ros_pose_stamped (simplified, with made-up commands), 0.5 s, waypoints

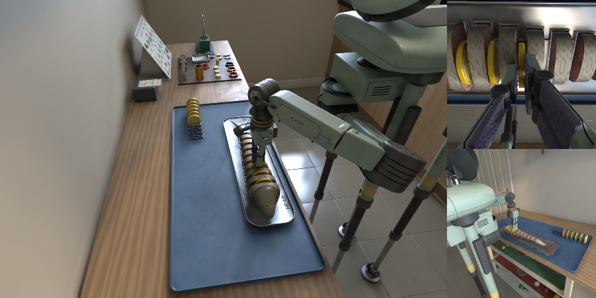R 511 82 85, 0 0 -100, 0 -100 0, 7. Base. Camera 708 758 700, -9 -77 -63, -99 14 -2
pose: {position: {x: 0.5110, y: 0.0823, z: 0.0850}, orientation: {x: 1.000, y: 0.000, z: 0.002, w: 0.001}}
gripper: {position: 0.0067}
base: {forward: 0.0000, left: 0.0000, turn_left: 0.000}

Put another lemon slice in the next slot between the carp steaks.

pose: {position: {x: 0.5111, y: 0.0826, z: 0.0757}, orientation: {x: 1.000, y: 0.000, z: 0.002, w: 0.001}}
gripper: {position: 0.0078}
